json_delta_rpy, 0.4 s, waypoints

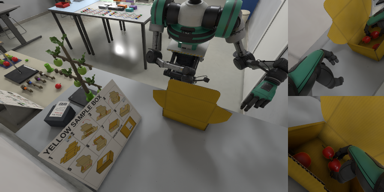R 480 137 811, 17 3 -98, 97 19 18, 37, tips 13 23 124, 24 75 125, 7 75 125, -10 43 56, -22 42 51. L 424 415 928, 20 -8 -98, -91 37 -21, 47, tips 15 -16 124, 24 -78 125, 6 -78 125, -9 -40 66, -21 -39 60. Base. Camera 1004 174 1497, -57 -34 -75, -45 89 -6

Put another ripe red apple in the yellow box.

{"right": {"position": {"x": 0.0, "y": 0.1, "z": -0.5}, "grip": 0.46, "thumb": {"thumb_x": 0.3, "thumb_y": -5.1, "thumb_z": 0.1}, "index": {"index_x": -0.3, "index_y": 5.4, "index_z": 0.0}, "middle": {"middle_x": 0.1, "middle_y": 4.9, "middle_z": 0.0}, "ring": {"ring_x": -0.1, "ring_y": 0.2, "ring_z": -0.2}, "little": {"little_x": 0.4, "little_y": 0.0, "little_z": 0.1}}, "left": {"position": {"x": 0.2, "y": 0.0, "z": 0.0}, "thumb": {"thumb_x": -0.1, "thumb_y": -0.2, "thumb_z": 0.0}, "index": {"index_x": -0.2, "index_y": -0.2, "index_z": 0.0}, "middle": {"middle_x": 0.0, "middle_y": -0.1, "middle_z": 0.0}, "little": {"little_x": 0.2, "little_y": 0.7, "little_z": -0.2}}, "base": {"forward": 0.0, "left": -0.2, "turn_left": 0.0}}
